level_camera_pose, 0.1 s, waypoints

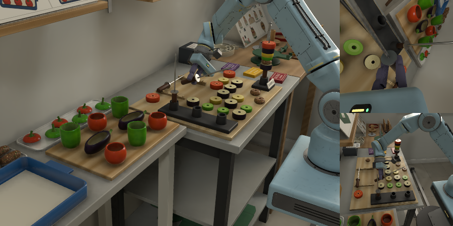R 85 512 1309, -40 65 -65, -61 -72 -34, 17. Camera 636, 1 45 90, 100 -2 0
R521628577460565435439428466017

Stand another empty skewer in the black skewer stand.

R525627570455551427416449516000
